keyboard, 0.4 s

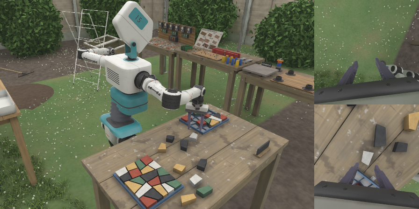R 248 806 1218, 0 100 1, -95 0 31, 62. L -410 803 2064, 0 100 1, 91 0 -42, 68. Base. Camera 873, 1 47 88, 100 -1 0

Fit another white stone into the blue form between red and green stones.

R> a4 f12 s20 e2
